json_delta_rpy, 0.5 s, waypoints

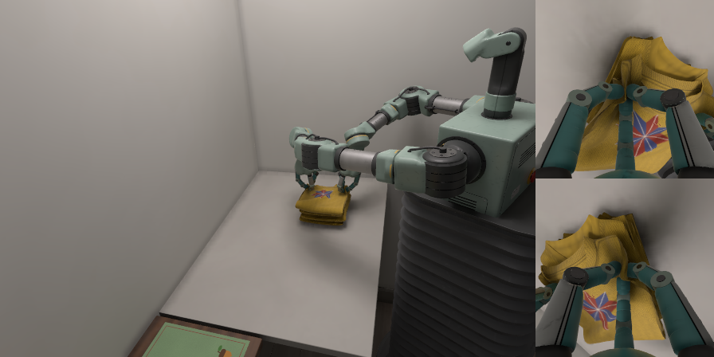R 522 -17 90, 23 0 -97, -89 40 -21, 4, tips 0 -12 146, 5 3 147, -11 4 145. L 641 59 88, 3 -17 -99, 1 -99 17, 3, tips 0 10 144, 8 -5 144, -8 -3 143. Base. Camera -292 1004 871, 69 -54 -48, -65 -75 -10

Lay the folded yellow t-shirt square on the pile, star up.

{"right": {"position": {"x": 5.0, "y": -8.6, "z": -1.8}, "rotation": {"roll": -0.1, "pitch": -0.1, "yaw": 0.0}, "grip": 0.24, "thumb": {"thumb_x": 0.0, "thumb_y": 28.5, "thumb_z": -19.2}, "index": {"index_x": -34.8, "index_y": -20.9, "index_z": -35.5}, "middle": {"middle_x": 32.5, "middle_y": -16.2, "middle_z": -27.6}}, "left": {"position": {"x": 4.6, "y": -5.8, "z": -1.2}, "rotation": {"roll": 0.0, "pitch": -0.2, "yaw": 0.0}, "grip": 0.00, "thumb": {"thumb_x": 0.0, "thumb_y": -8.9, "thumb_z": -4.9}, "index": {"index_x": -12.9, "index_y": 8.0, "index_z": -7.9}, "middle": {"middle_x": 12.9, "middle_y": 6.0, "middle_z": -6.9}}, "base": {"forward": -0.2, "left": -0.1, "turn_left": 0.0}}
